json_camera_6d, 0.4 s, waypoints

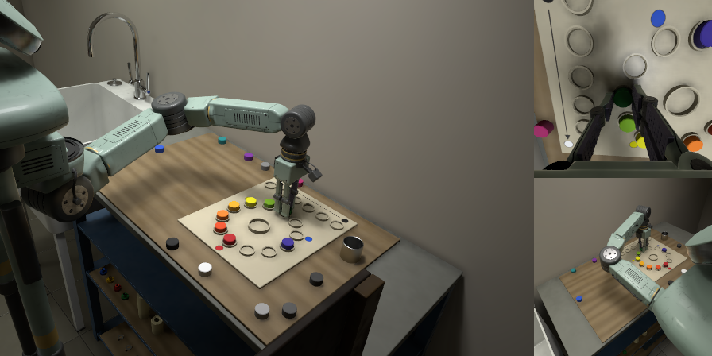R 53 74 1131, -9 86 50, -64 34 -69, 29. Base. Camera 678, 9 -86 -51
{"arm": {"position": [0.053, 0.074, 1.131], "rotation": [0.764, 0.384, -0.519, -0.639, 0.338, -0.691], "gripper": 0.029}, "base": [0.000, 0.000, 0.000]}

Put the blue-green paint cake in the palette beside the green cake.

{"arm": {"position": [0.053, 0.075, 1.132], "rotation": [0.763, 0.384, -0.519, -0.639, 0.336, -0.692], "gripper": 0.038}, "base": [0.000, 0.000, 0.000]}
